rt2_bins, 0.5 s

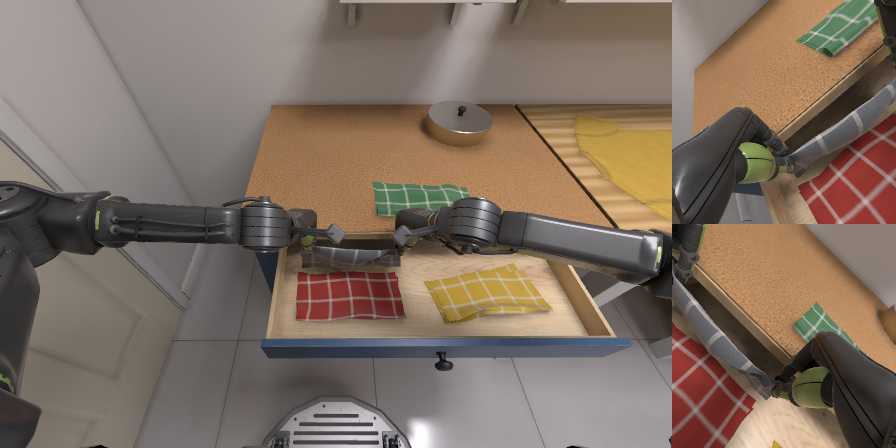R 456 -143 798, -2 8 -100, 96 27 0, 0, tips 14 40 126, 17 55 127, 7 45 63, -10 43 56, -22 42 51. L 454 56 801, -1 -9 -100, -99 17 -1, 0, tips 14 -42 126, 16 -57 127, 7 -45 63, -10 -43 56, -22 -42 51. Base. Head 0 50. Camera 99 -1 1307, 64 0 -77, 0 -100 0

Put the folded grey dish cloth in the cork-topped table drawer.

0 114 128 106 128 127 134 255 128 128 128 128 128 128 128 128 128 128 128 128 128 128 128 113 128 105 128 128 126 255 128 128 128 128 128 128 128 128 128 128 128 128 128 128 128 128 128 128 128 128
